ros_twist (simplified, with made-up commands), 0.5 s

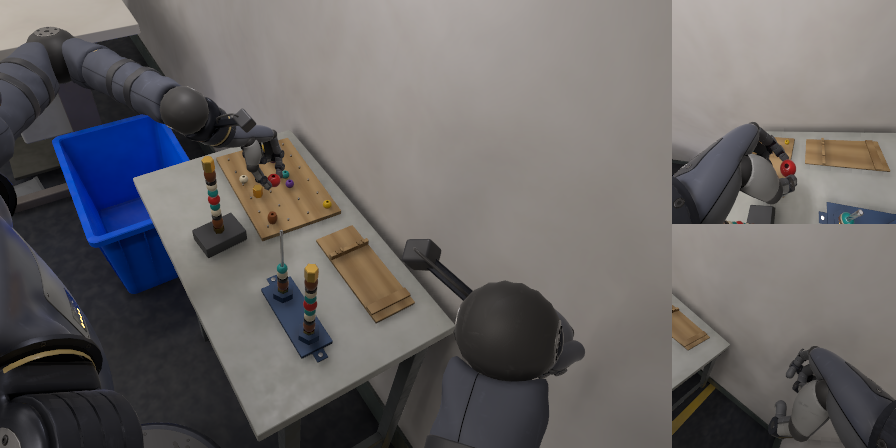R 478 -391 386, 0 0 -100, 100 0 0, 21, tips 16 22 106, 17 73 107, 6 44 74, -10 40 66, -22 39 59. L 520 137 246, 14 -35 -93, -93 -36 0, 11, tips 15 -28 124, 15 -64 125, 7 -45 63, -11 -43 56, -22 -42 51. Base. Camera 143 -465 895, 45 50 -74, 78 -62 6

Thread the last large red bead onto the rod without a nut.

right_twist: {linear: {x: 0.000, y: 0.000, z: 0.000}, angular: {x: 0.00, y: 0.00, z: 0.00}}
right_gripper: {position: 0.021}
right_thumb: {thumb_x: 0.000, thumb_y: 0.000, thumb_z: 0.000}
right_index: {index_x: 0.000, index_y: 0.000, index_z: 0.000}
right_middle: {middle_x: 0.000, middle_y: 0.000, middle_z: 0.000}
right_ring: {ring_x: 0.000, ring_y: 0.000, ring_z: 0.000}
right_little: {little_x: 0.000, little_y: 0.000, little_z: 0.000}
left_twist: {linear: {x: -0.086, y: -0.133, z: -0.015}, angular: {x: 0.02, y: 0.01, z: -0.35}}
left_gripper: {position: 0.000}
left_thumb: {thumb_x: 0.000, thumb_y: 0.000, thumb_z: 0.000}
left_index: {index_x: 0.000, index_y: 0.000, index_z: 0.000}
left_middle: {middle_x: 0.000, middle_y: 0.000, middle_z: 0.000}
left_ring: {ring_x: 0.000, ring_y: 0.000, ring_z: 0.000}
left_little: {little_x: 0.000, little_y: 0.000, little_z: 0.000}
cmd_vel: {linear: {x: 0.000, y: 0.000}, angular: {z: 0.000}}
